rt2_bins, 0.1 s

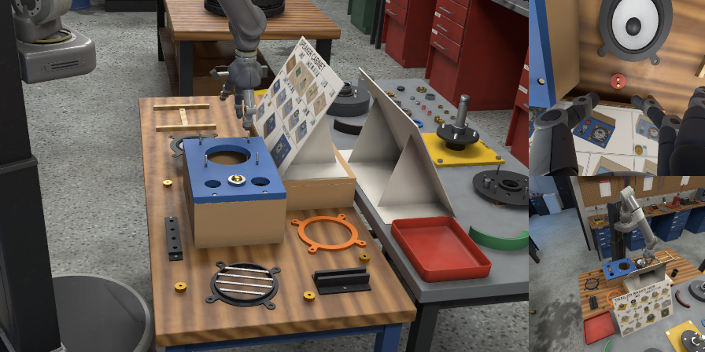R 534 -226 956, 0 3 -100, 35 93 3, 55, tips 0 -43 176, 30 124 157, 0 35 177, -30 124 158. Base. Camera -520 -1633 1694, 56 68 -47, 79 -61 5

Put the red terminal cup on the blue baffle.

0 128 129 112 127 128 130 154 128 128 128 128 128 128 128 128 128 128 128 128 128 128 128
